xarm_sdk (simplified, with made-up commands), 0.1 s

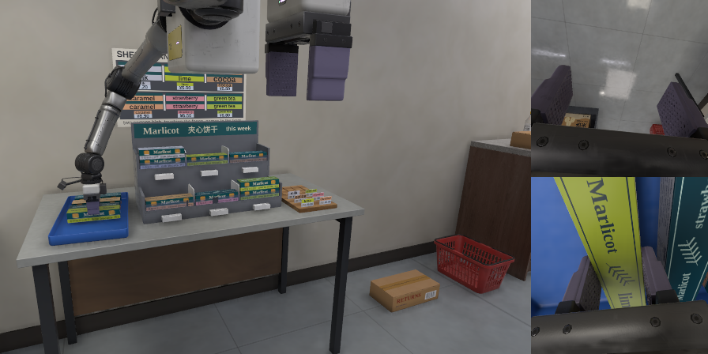R 338 -426 54, 0 0 -100, -2 -100 0, 45. L 48 623 525, 0 0 -100, 0 -100 0, 94. Base. Camera 245 996 529, -37 -89 -25, -92 38 3
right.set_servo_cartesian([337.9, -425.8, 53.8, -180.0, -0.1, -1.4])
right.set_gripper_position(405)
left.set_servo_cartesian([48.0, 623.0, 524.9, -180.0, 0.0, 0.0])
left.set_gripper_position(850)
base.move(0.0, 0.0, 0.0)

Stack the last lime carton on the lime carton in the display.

right.set_servo_cartesian([330.7, -426.8, 93.8, -179.9, -0.1, -1.4])
right.set_gripper_position(351)
left.set_servo_cartesian([48.2, 622.5, 524.6, -180.0, 0.0, 0.0])
base.move(-0.2, 0.0, 0.0)
